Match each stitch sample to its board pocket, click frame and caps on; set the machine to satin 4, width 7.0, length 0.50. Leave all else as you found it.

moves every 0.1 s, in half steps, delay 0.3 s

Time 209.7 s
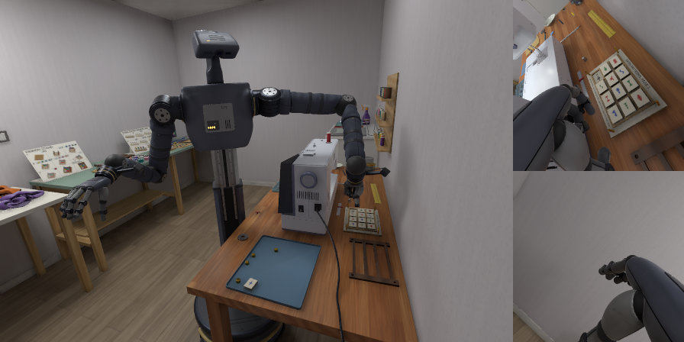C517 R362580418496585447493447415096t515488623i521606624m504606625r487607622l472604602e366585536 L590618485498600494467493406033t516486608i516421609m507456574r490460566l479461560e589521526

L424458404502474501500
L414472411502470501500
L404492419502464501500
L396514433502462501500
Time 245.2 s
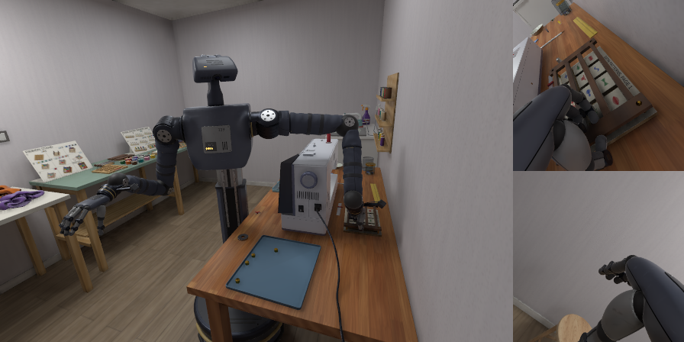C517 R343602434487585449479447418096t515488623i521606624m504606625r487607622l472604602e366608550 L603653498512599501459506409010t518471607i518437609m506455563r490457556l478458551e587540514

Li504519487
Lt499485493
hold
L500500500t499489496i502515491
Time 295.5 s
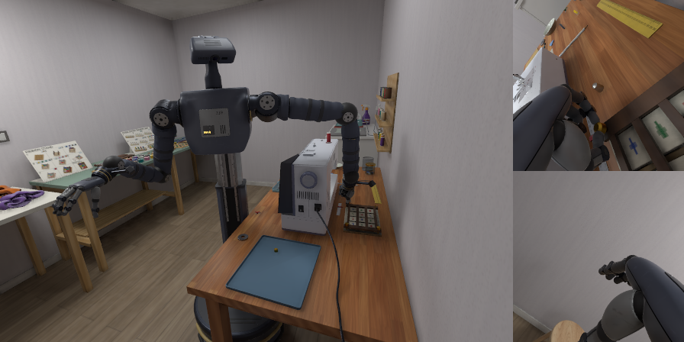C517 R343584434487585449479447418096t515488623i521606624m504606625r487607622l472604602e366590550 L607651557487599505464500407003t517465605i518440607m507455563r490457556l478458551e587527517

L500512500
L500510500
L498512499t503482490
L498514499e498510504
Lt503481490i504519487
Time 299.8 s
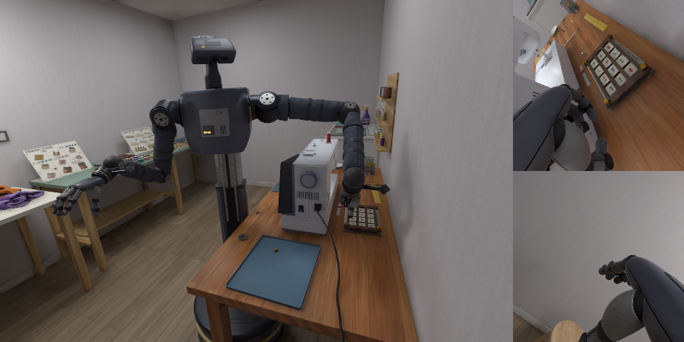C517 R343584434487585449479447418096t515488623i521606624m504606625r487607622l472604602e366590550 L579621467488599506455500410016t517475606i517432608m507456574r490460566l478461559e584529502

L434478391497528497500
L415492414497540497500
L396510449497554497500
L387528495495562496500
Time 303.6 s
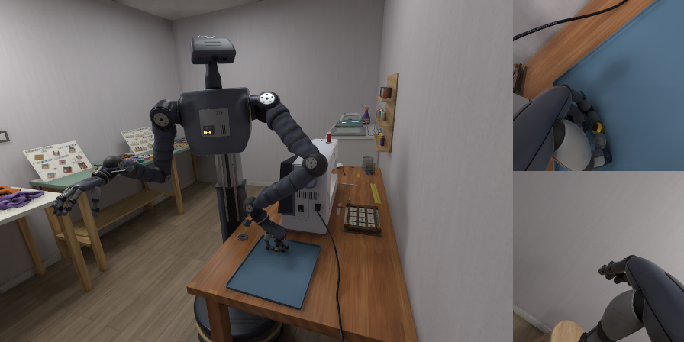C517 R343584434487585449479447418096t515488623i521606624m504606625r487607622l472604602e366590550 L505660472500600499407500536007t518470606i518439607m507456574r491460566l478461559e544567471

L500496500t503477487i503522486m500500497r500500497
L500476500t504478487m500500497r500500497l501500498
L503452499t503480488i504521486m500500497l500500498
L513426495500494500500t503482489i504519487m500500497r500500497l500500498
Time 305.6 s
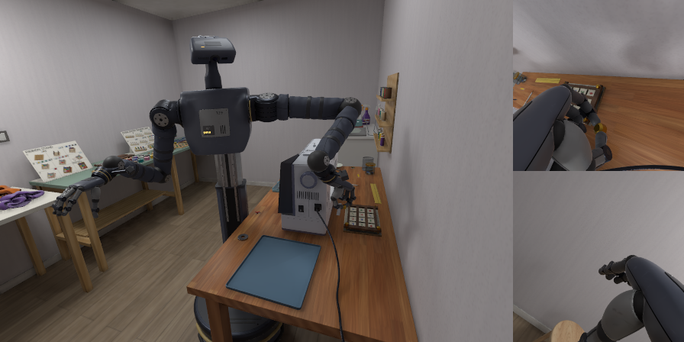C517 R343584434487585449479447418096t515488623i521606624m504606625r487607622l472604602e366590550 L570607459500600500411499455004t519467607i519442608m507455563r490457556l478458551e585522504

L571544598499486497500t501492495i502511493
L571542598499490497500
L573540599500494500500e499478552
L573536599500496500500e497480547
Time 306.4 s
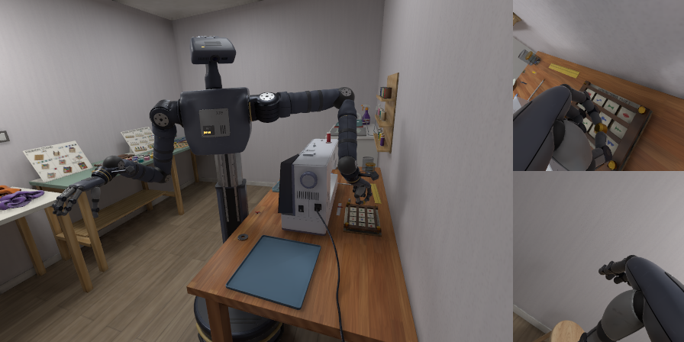C517 R343584434487585449479447418096t515488623i521606624m504606625r487607622l472604602e366590550 L605624501500600500422500438004t519467606i520442608m507455563r490457556l478458551e587511532

L576532598e502496481
L576532598e504504460
L576532598e504520450
L572534592e502540449
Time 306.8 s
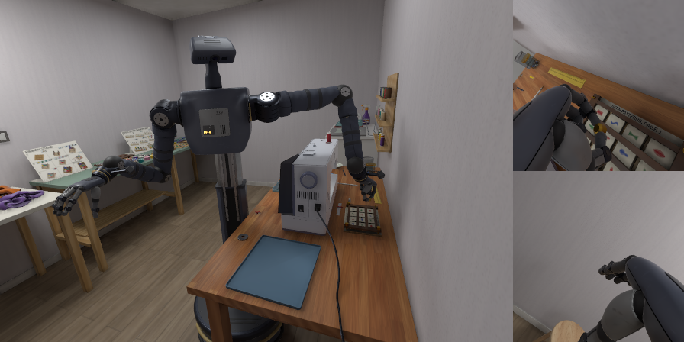C517 R343584434487585449479447418096t515488623i521606624m504606625r487607622l472604602e366590550 L622631523500600500422500438004t519467607i518442608m507455563r490457556l478458551e587509532

L562538579
L539546551
L517550522e493568475
L502534505
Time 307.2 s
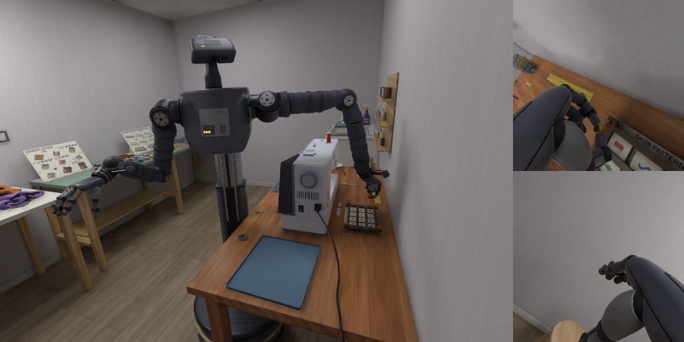C517 R343584434487585449479447418096t515488623i521606624m504606625r487607622l472604602e366590550 L635638540500600500422500438004t519467607i518442608m507455563r490457556l478458551e588514524

hold
L500500500
hold
L500502500
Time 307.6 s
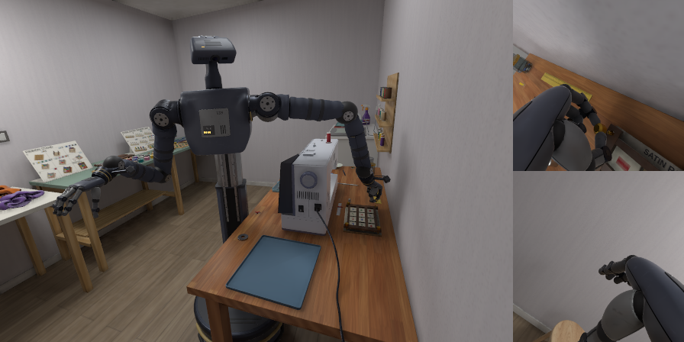C517 R343584434487585449479447418096t515488623i521606624m504606625r487607622l472604602e366590550 L639646545500600500422500438004t519467607i518442608m507455563r490457556l478458551e587526518

L501510503502500501500
L502520505504500502500
L500522504
L500518500
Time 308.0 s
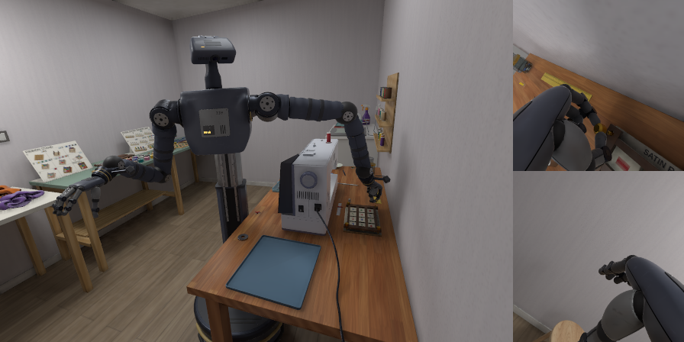C517 R343584434487585449479447418096t515488623i521606624m504606625r487607622l472604602e366590550 L639647546500600500422500438004t519467607i518442608m507455563r490457556l478458551e587527518

L500514500
L500512500
L499508502
hold
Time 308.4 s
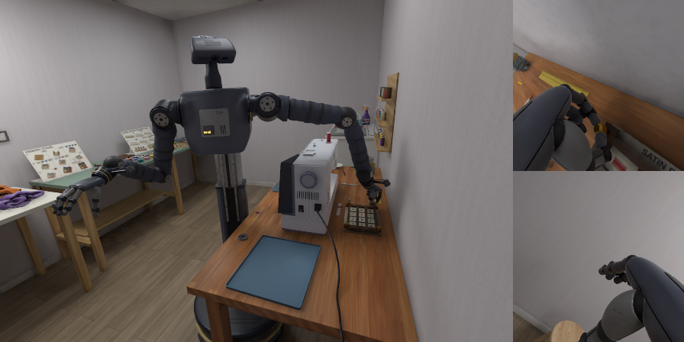C517 R343584434487585449479447418096t515488623i521606624m504606625r487607622l472604602e366590550 L639650546499600501422500438004t519467607i518442608m507455563r490457556l478458551e586532517

hold
hold
L500506500
L500510500
L500512500t500490494i503513492
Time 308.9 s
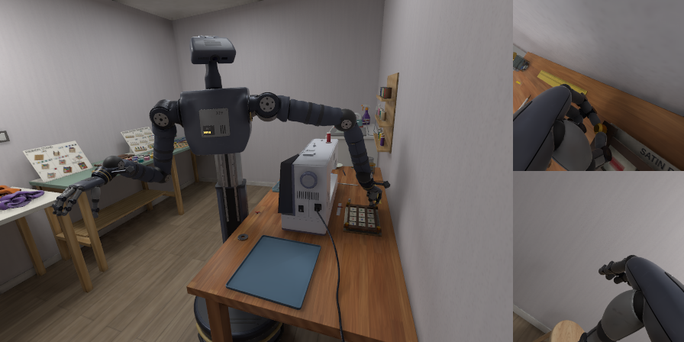C517 R343584434487585449479447418096t515488623i521606624m504606625r487607622l472604602e366590550 L639652546499600501422500438004t519467607i518442608m507455563r490457556l478458551e585534516

L500512500
L499514502t500489494
L499516502i503514492
Lt500488494
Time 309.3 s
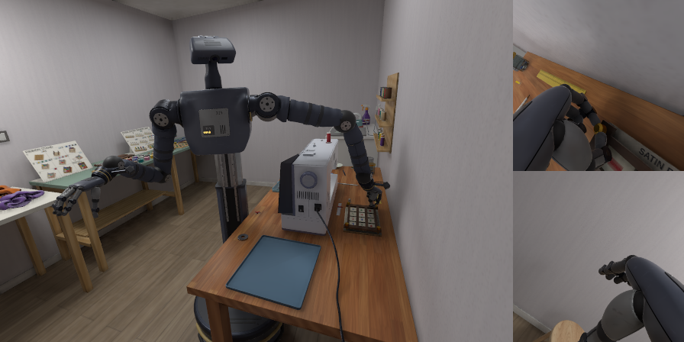C517 R342584434487585449479447418096t515488623i521606624m504606625r487607622l472604602e366590550 L639653546500600501422501438004t519467606i518442607m507455563r490457556l478458551e585536516

Lt500487493i503515491
L499508502
L500502500t501487493
L500502500
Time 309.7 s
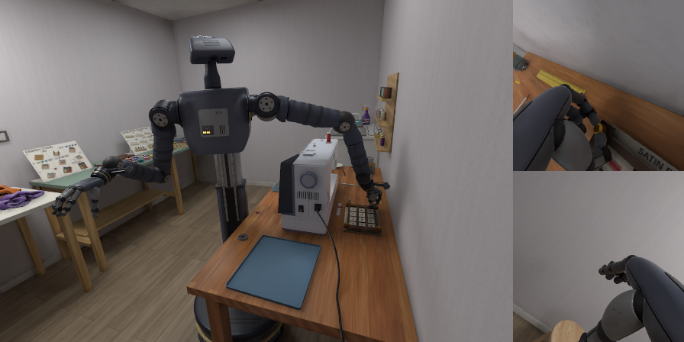C517 R342585434487585449479447418096t515488623i521606624m504606625r487607622l472604602e366590550 L639653546500600501422501438004t518467606i518442607m507455563r490457556l478458551e585536516

hold
hold
Lt501490495i502512493
Lt500497498i500504498
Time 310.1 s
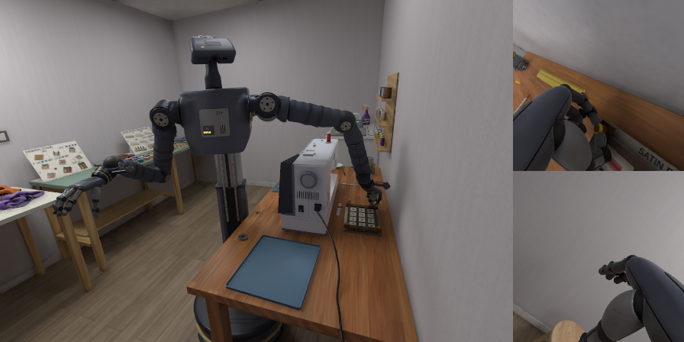C517 R343584434487585449479447418096t515488623i521606624m504606625r487607622l472604602e366590550 L639653546500600501422501438004t518467606i519442607m507455563r490457556l478458551e585535516

Lt499501500i499499500
Lt499502500i498498500
Lt500504501i499497500
Lt500505501i499496500
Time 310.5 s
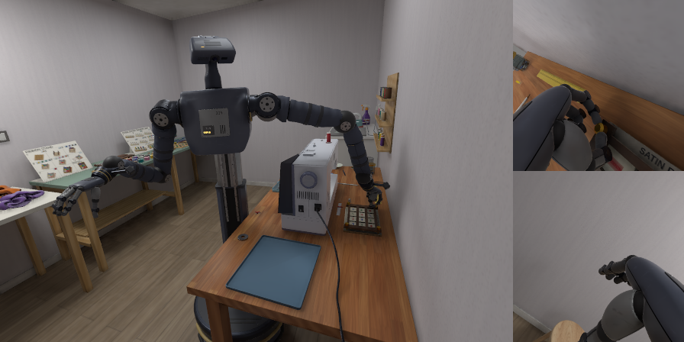C517 R342584434487585449479447418096t515488623i521606624m504606625r487607622l472604602e366590550 L639653546500600501422501438004t519468607i520442608m507455563r490457556l478458551e585535516

Lt499508501i498492500m500501505r500500503l500501504
Lt499504499m500501506r500501503l500501503
Lt499501499m500500506r500502507l501502506
Lm500500506r500501503l501501503
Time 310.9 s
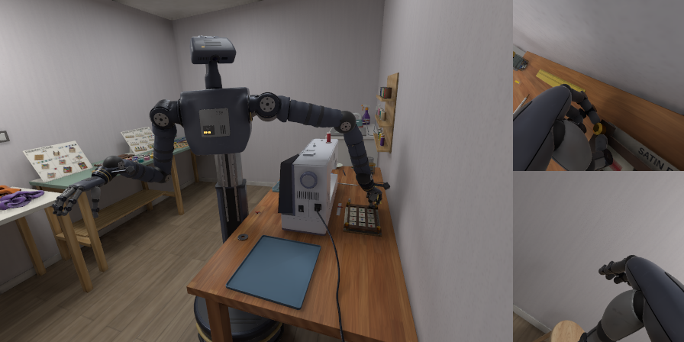C517 R343584434487585449479447418096t515488623i521606624m504606625r487607622l472604602e366590550 L639653546499600501422500438011t518472607i518437608m507455563r490457556l478458551e585536516

L500496500m500500505l500500503
L500478500r500500502l500500502
L500458500l501501502
L495434502499500502500m500500501l501500501
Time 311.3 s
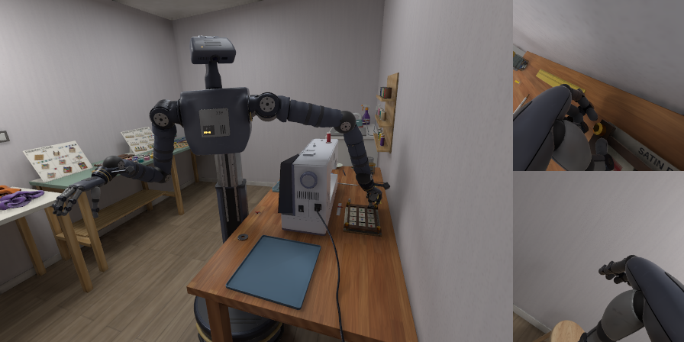C517 R343584434487585449479447418096t515488623i521606624m504606625r487607622l472604602e366590550 L639653546499600501422500438016t517475606i517432608m507456571r490459562l479461557e585535516

L487414505498500504500r500500502l500500501
L480398511495500507500l500500501
L470392513492500509500r500500502
L465388516491500511500r500501501
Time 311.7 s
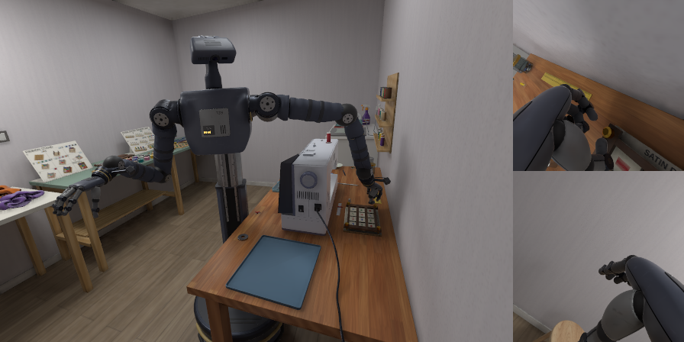C517 R343584434487585449479447418096t515488623i521606624m504606625r487607622l472604602e366590550 L639643546499600501422500438016t517475606i517432608m507456574r490459564l479461559e588520520

L465388516491500511500
L465388516491500511500
L465388516491500511500
L465388516491500511500
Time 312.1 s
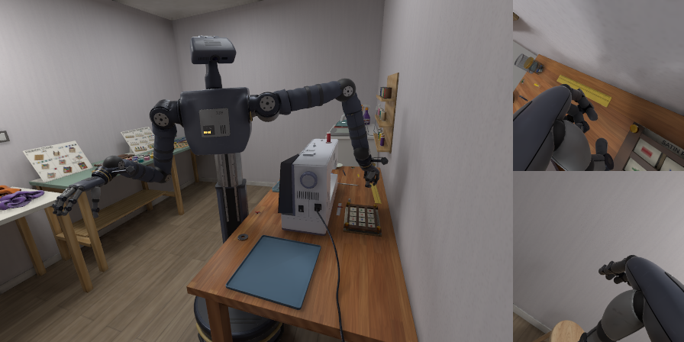C517 R343584434487585449479447418096t515488623i521606624m504606625r487607622l472604602e366590550 L632620549493600496422492438016t517475606i517432608m507456574r490460566l479461560e585494529

L465388515490500513500e463426414
L462388517490500513500e461440414
L462390518489500515500
L462390518487500514500
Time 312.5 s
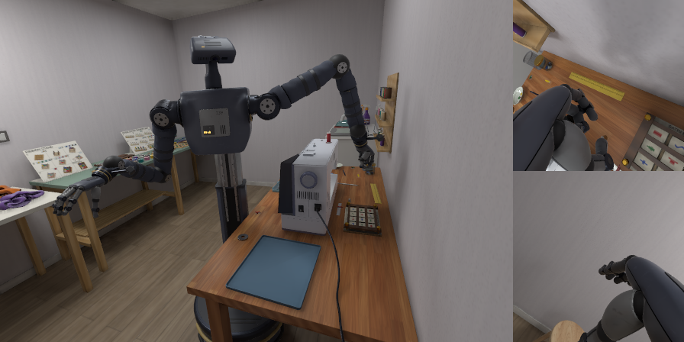C517 R343584434487585449479447418096t515488623i521606624m504606625r487607622l472604602e366590550 L626599552487599490423484438016t517475606i517432608m507456574r490460566l479461560e579478524

L461392520487500514500
L464402519490500513500
L471418516491498511500
L483452510
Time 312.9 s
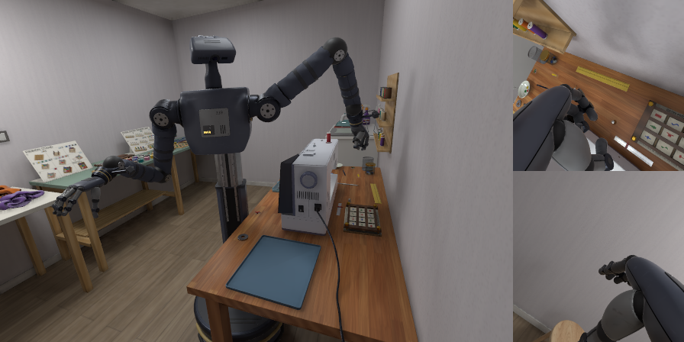C517 R343584434487585449479447418096t515488623i521606624m504606625r487607622l472604602e366590550 L616572555477596482425471440016t517475606i517432608m507456574r490460566l479461560e568463508

L496484505498500504500
hold
hold
hold
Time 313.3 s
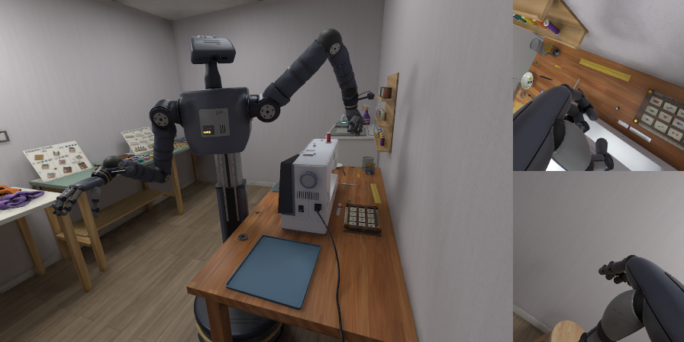C517 R342584434487585449479447418096t515488623i521606624m504606625r487607622l472604602e366590550 L611558557472593477428464442016t517475606i517432608m507456574r490460566l479461560e564460505

hold
B498500501
B492500503
B482500506
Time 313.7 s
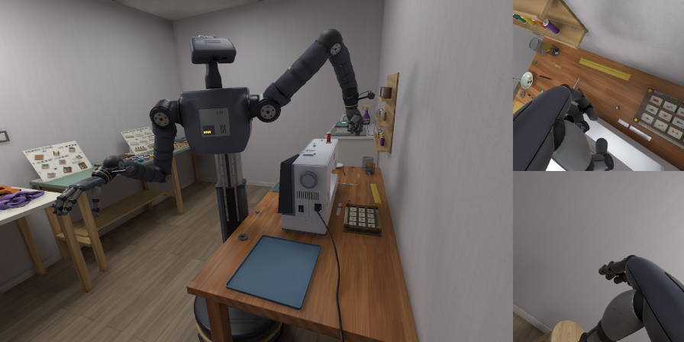C517 R343584434487585449479447418096t515488623i521606624m504606625r487607622l472604602e366590550 L611558557471593477428463442016t517475606i517432608m507456574r490460566l479461560e564460505

B473500510
B464500514
B456499517
B448499520
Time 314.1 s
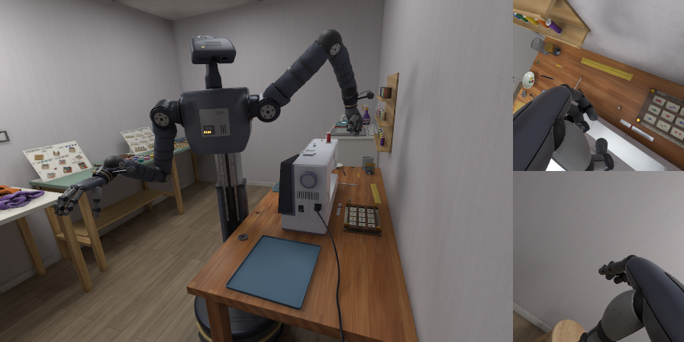C517 R344585437487585449480448417096t515488623i521606624m504606625r487607622l472604602e366590556 L611558563471593477428463441016t517475606i517432608m507456574r490460566l479461560e565461513

B442499521
L498500504 B437499521
R501498503 B434498523
B431498524
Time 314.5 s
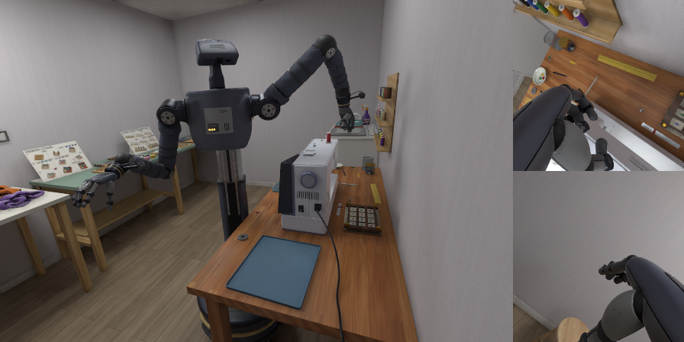C517 R350585452490585448484447416096t515488623i521606624m504606625r487607622l472604602e366590572 L610558591472593476431463437016t517475606i517432608m507456574r490460566l479461560e567461541

B429498524
B429498523
L499498502 B430498523
B432499522
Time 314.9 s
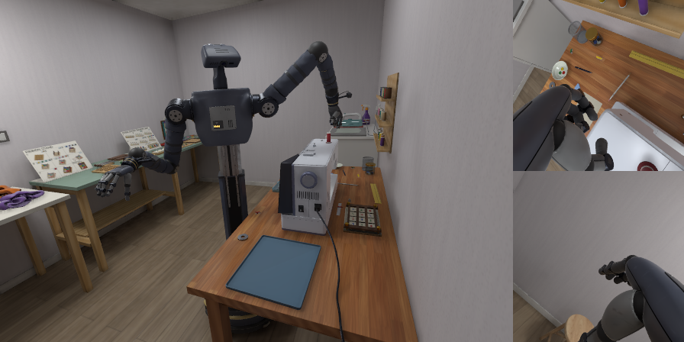C517 R357584474494585448490447416096t515488623i521606624m504606625r487607622l472604602e365590595 L606558631474593474436463433016t517475606i517432608m507456574r490460566l479461560e567460578

R498502499 B436499521
B442499521
L501500496500500500500 B448499519
B455499515
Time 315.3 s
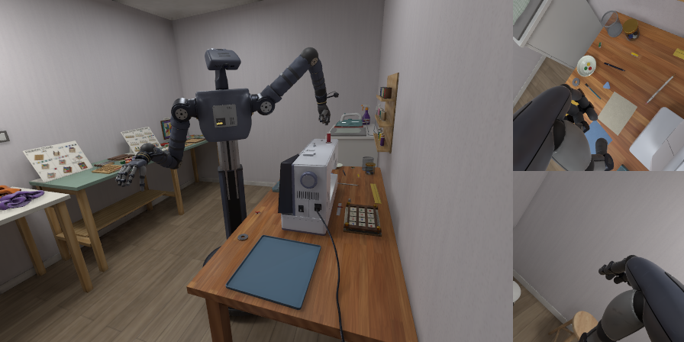C517 R361584495497585447495447415096t515488623i521606624m504606625r487607622l472604602e362590613 L601558667476593472440463429016t517475606i517432608m507456574r490460566l479461560e565460607

B463499512
B471500509
B480500506
B490500503
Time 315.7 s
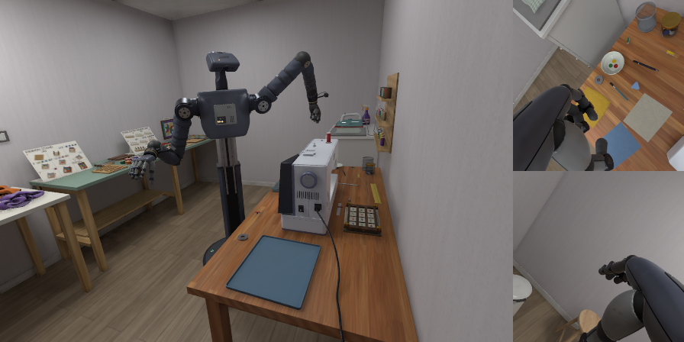C517 R364584515500585447500447415096t515488623i521606624m504606625r487607622l472604602e358590634 L593558701478593470445463426016t517475606i517432608m507456574r490460566l479461560e561460641

hold
hold
hold
R499500502
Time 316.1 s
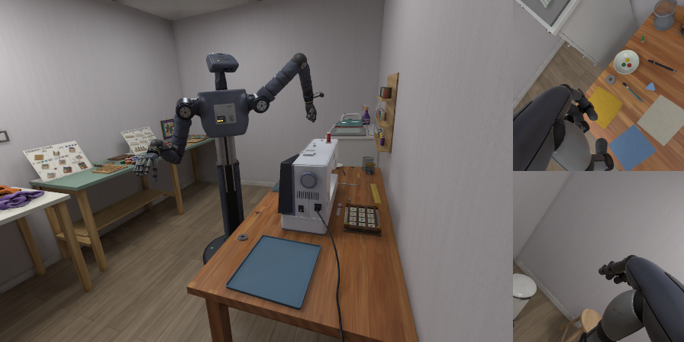C517 R365584521501585447502447415096t515488623i521606624m504606625r487607622l472604602e357590638 L591558711478593470446463425016t517475606i517432608m507456574r490460566l479461560e560460647

hold
L499500502
hold
hold
